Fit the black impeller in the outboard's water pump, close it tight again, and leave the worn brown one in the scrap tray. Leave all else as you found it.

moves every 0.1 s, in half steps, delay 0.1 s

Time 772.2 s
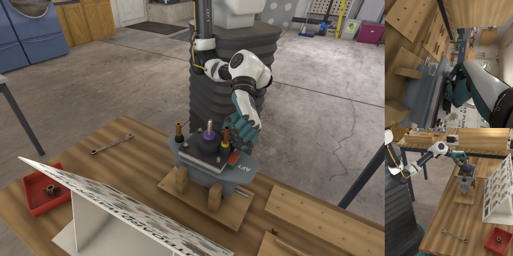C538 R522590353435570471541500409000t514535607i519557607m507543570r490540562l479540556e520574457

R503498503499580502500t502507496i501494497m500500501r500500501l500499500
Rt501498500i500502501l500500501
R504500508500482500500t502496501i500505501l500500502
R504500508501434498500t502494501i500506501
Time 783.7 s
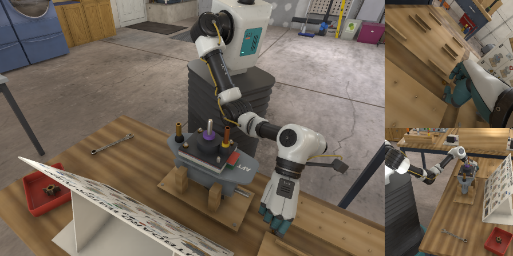C538 R555630323500600500460500408010t517529607i517565608m506544574r490540566l479539560e541607418

hold
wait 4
R499500502497510501500t501502499i501498499
R499500502497520501500t501506497i501494497m500500498r500501498l500501498
R500502500497528503500t501503499i501497499m500500499r499500500l500501500
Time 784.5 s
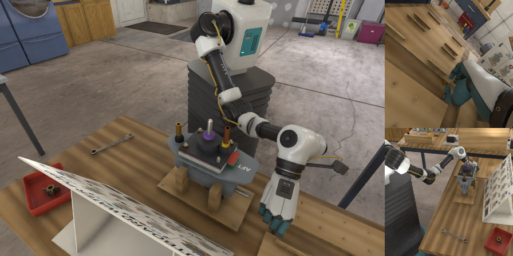C538 R555631323499600499454499411007t518531606i518563607m506544574r490540566l479539559e541607418

R498502499497530503500t501506498i501494498m500500498r500500498l500500498
R498504499494530504500t500497501i500502501m500500501r500500501l500500501
R498502499494530504500t499498502i499502502
R500502500494530504500t499497502i499503502
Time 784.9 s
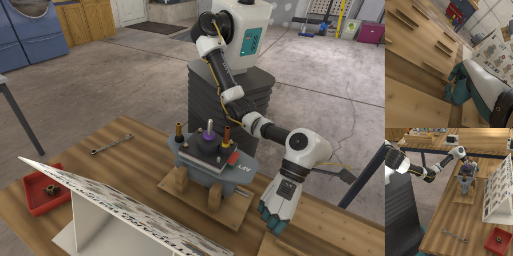C538 R555632322497600497438495422005t518532606i518562607m506544574r490540566l479539559e544604417

R499502502497530503500
R498500499497530503500
R498500499497532503500
R498502499494530504500
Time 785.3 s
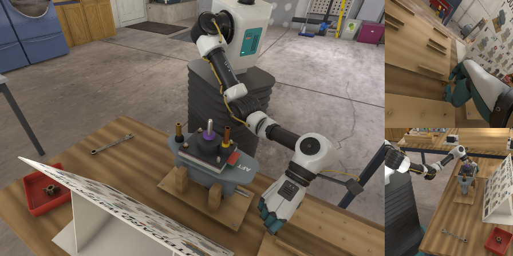C538 R554633322494600496425493434007t517531607i518562608m506544574r490540566l479539559e546602415

R499504502494528504500
R499510502497520503500
R499514502
R499510502500504500500
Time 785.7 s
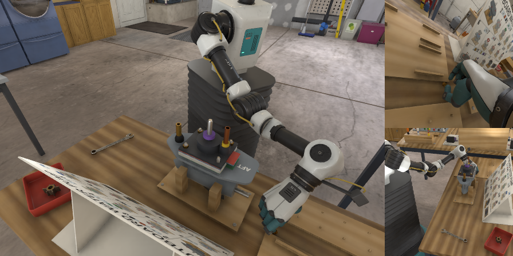C538 R554634321491599494416489447007t517531607i518562608m506544574r490540566l479539559e549597412

hold
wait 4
R501498504
hold
hold
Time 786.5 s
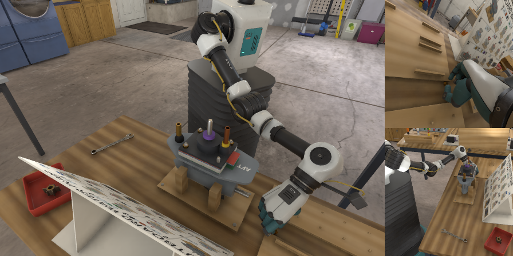C538 R554636321491599494415489448007t517531607i518562608m506544574r490540566l479539559e549597412

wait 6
R501500503
R499506502
R499510502
R499512502
